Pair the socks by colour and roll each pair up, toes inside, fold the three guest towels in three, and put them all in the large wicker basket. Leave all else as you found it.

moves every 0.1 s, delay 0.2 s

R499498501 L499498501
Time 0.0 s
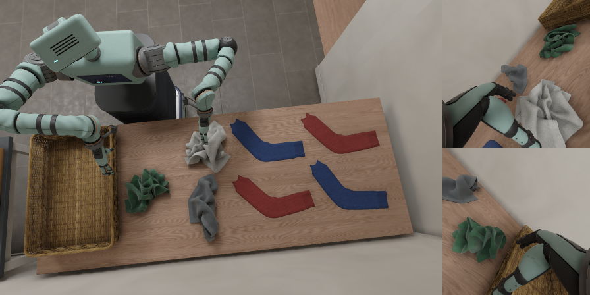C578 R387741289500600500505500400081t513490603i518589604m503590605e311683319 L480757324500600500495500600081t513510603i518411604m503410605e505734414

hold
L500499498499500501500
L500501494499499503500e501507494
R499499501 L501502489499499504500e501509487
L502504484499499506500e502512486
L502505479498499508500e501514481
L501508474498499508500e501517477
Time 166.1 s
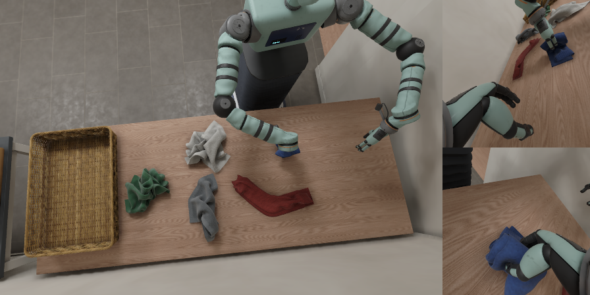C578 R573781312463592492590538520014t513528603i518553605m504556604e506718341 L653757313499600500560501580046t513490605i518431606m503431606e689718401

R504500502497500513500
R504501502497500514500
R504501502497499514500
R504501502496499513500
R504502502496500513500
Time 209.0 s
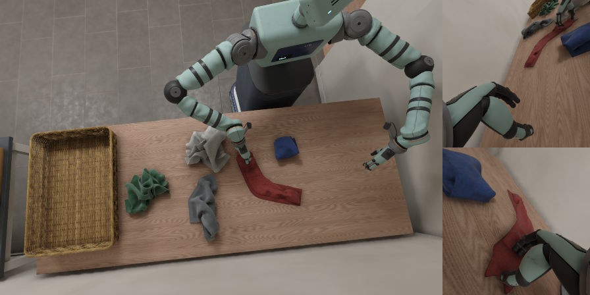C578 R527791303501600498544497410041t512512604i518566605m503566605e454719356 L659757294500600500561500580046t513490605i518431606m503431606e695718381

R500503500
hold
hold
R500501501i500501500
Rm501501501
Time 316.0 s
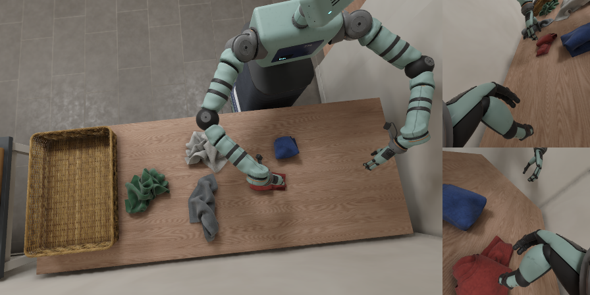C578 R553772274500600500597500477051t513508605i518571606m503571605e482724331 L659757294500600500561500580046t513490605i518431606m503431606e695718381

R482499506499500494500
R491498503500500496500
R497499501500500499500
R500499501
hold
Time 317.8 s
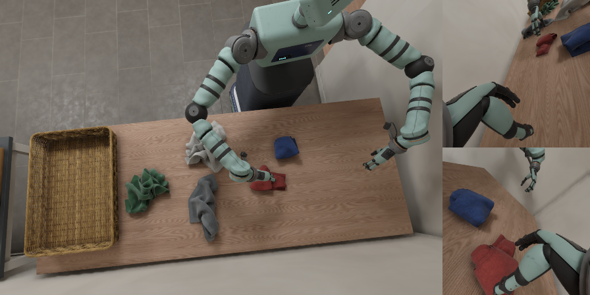C578 R546774276510599498598489482078t512494605i518585606m503584606e474728337 L659757294500600500561500580046t513490605i518431606m503431606e695718381

R501508502500499500500
R500508501t500498499
R500509501
R501509501499499498500
R500511502498499495500
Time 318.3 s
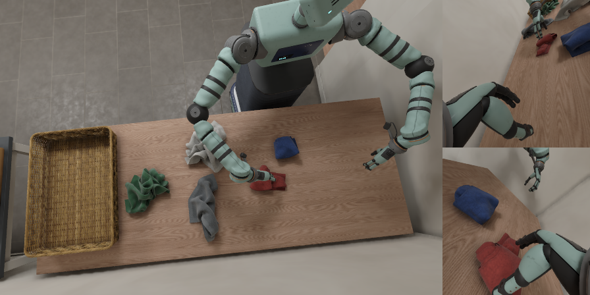C578 R547780277511599499598489484081t512491603i518587605m503589605e475730337 L659757294500600500561500580046t513490605i518431606m503431606e695718381

R499512502498500493500
R499512501499501493500
R501511501
R502509501
R501504501
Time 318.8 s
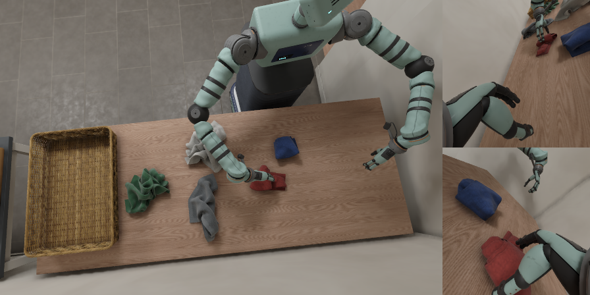C578 R547787277520598497597480484081t512490603i518587605m503589605e476738339 L659757294500600500561500580046t513490605i518431606m503431606e695718381

R500500501499500499500t501501501m500499500
hold
R500498501500500498500t500503501i500499500m500497500
R499498501500500498500
R499499501499500498500t500504501i500498500
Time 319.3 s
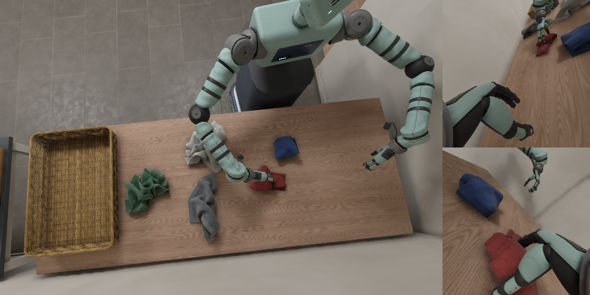C578 R548789277522598496596478484081t513491604i518587605m503588605e476739340 L659757294500600500561500580046t513490605i518431606m503431606e695718381

R499499501499500497500t500504501i500501500
R499498501500500496500t500508502i500499500m500498500
R499498501499500496500t500503500i500500499m500495500
R499498502499500496500t500503499
R499498502499500496500i500498499m500495500
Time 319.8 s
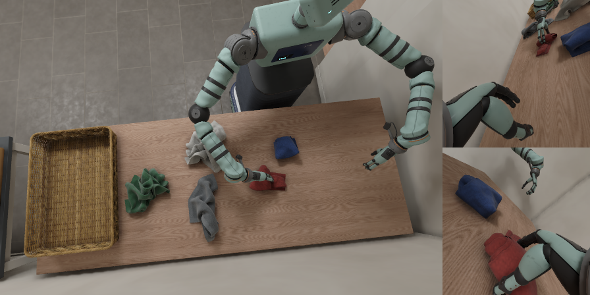C578 R547789277527596496595472485074t513498605i518583606m503585605e475741341 L659757294500600500561500580046t513490605i518431606m503431606e695718381

R499498501499500495500t500502500i500497500m500495500
R499498501499500495500t500504500i500496500m500495500
R499498501499500496500t500506500i500495500m500495500
R499499501499500496500t500504500m500495500
R499499502500500496500t500504500i500496500m500495500
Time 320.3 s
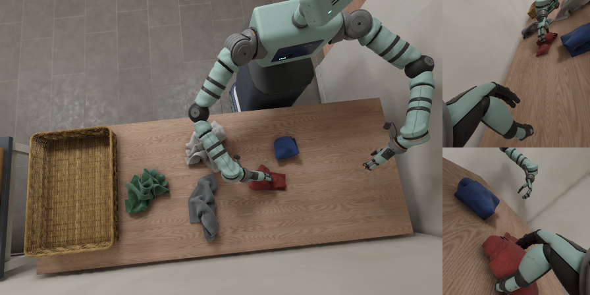C578 R547788277535593494592464485064t513501605i518579606m503577605e475744343 L659757294500600500561500580046t513490605i518431606m503431606e695718381

R499498502500500497500t500504500i500495500m500495500
R499499501499500497500t500504500m500495500
R499499501499500497500t500504500i500495500
R499499501500500497500t500504500i500495500m500496500
R500499501500500497500t500504500i500495500m500497500
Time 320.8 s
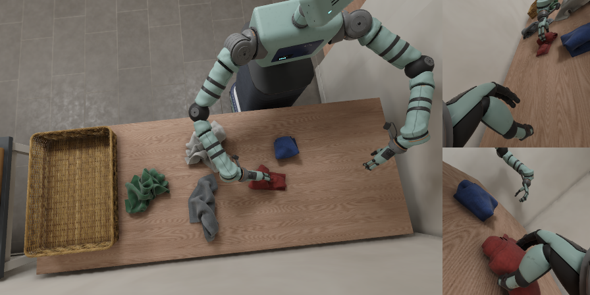C578 R547789277541591493590458486051t513507605i518572605m503570605e475747345 L659757294500600500561500580046t513490605i518431606m503431606e695718381

R500499501499500497500t500502500i500499500m500499500
R499499502499500498500t500507500i500496500m500497500
R499499502499500498500t500511499i500494499m500495499
R499499501500500497500t501511499i500493499
R499499501500500497500t501510498i500493499m500494499
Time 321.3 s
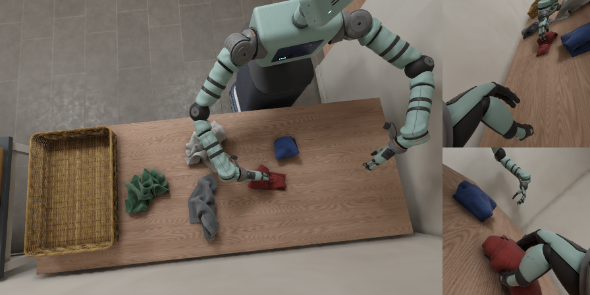C578 R546789277546589492588454486041t513513605i518566605m503566605e475749346 L659757294500600500561500580046t513490605i518431606m503431606e695718381

R500499501499500497500t500508498i500494499m500495499
R500499501t500506499i500494500m500495500
R499499501499500498500t500505500m500496500
R499499502499500497500t500504500i500496500m500496500
R499499502500500497500t500505499i500495499m500496499
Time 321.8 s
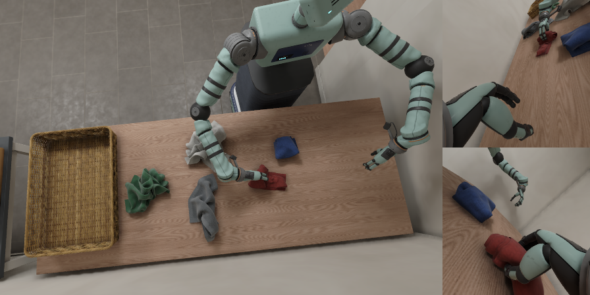C578 R546789277550586492585449486020t513525603i518557604m503559604e476751347 L659757294500600500561500580046t513490605i518431606m503431606e695718381

R499499501500500498500t500505499i500495499m500495500e506508501
R500500501499500498500t500505499i500495499e507510502
R500500501499500498500e506508501
R499499501500500498500t500506499i500495499m500496499e505505500
R499500501500500498500i500495499
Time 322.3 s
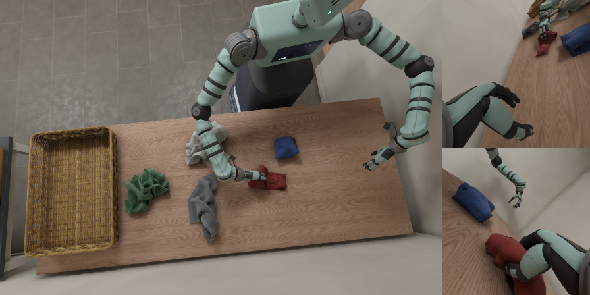C578 R546789277554584491583445487015t513527603i518554605m503555605e477755348 L659757294500600500561500580046t513490605i518431606m503431606e695718381

R499500501499500498500i500494499m500496499
R500500501499500498500t500506499
R500500501500500498500m500496499e506506501
Rt501507498i499494498
Rm500495499
